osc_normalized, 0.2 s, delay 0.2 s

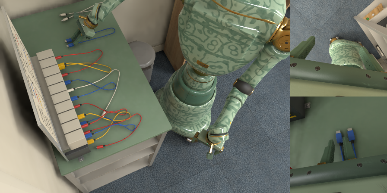R 301 -646 877, 58 -41 -70, -58 -82 0, 22. L 431 198 789, 0 0 -100, 0 -100 0, 110. Base. Camera 934 40 2041, -42 -16 -89, -50 87 8

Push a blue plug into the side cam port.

[0.028, -0.025, -0.045, 0.000, 0.000, 0.000, 0.60, 0.000, 0.000, 0.000, 0.000, 0.000, 0.000, -1.00, 0.000, 0.000, 0.000]
